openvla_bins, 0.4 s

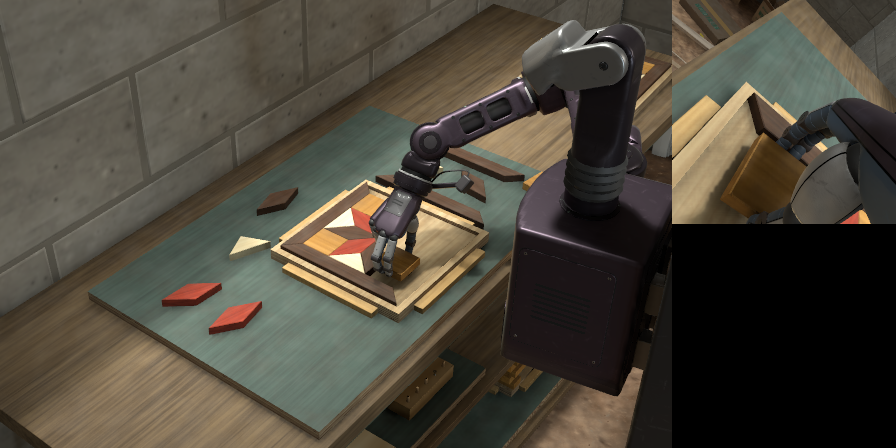R 102 58 1667, 1 80 60, -64 47 -61, 51, tips 12 8 105, 20 71 105, 5 72 105, -9 36 47, -18 35 43. Base. Camera 1924, -1 -80 -60

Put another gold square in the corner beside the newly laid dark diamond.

127 135 135 128 128 129 115 128 128 128 128 128 128 128 128 128 128 128 128 128 128 128 128 128 128
